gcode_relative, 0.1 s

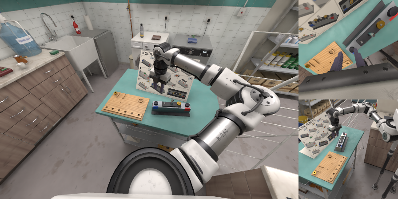R 705 -46 1044, 0 0 -100, -60 -80 0, 34. Camera 248 2 1461, 66 1 -75, 2 -100 0

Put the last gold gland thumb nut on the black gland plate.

G91 G1 X7.1 Y22.9 Z-1.9 A0.0 B0.1 C8.4 S33.5
